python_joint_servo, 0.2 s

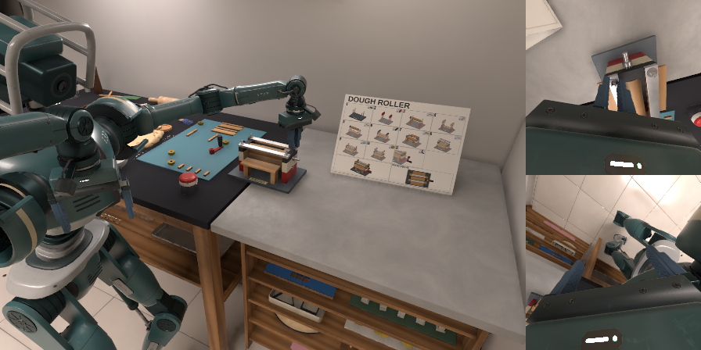R joints 152 40 -104 140 -37 77 -36, 199 -121 1133, 0 0 -100, -84 -54 0, 110. L joints 89 55 -74 56 -99 102 -48, 539 490 1036, 0 0 -100, -74 -67 0, 14. Torso joints 403. Base. Camera 628 -593 1573, -16 84 -52, 98 18 0
right.servo_j([2.660, 0.697, -1.823, 2.440, -0.652, 1.335, -0.626])
right.gripper.move(0.110)
left.servo_j([1.560, 0.954, -1.290, 0.974, -1.730, 1.787, -0.834])
left.gripper.move(0.014)
torso.move(0.403)
base.move(0.000, 0.000, 0.000)

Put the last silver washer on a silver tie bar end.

right.servo_j([2.659, 0.696, -1.824, 2.439, -0.652, 1.336, -0.626])
left.servo_j([1.556, 0.955, -1.291, 0.976, -1.729, 1.783, -0.833])
left.gripper.move(0.030)
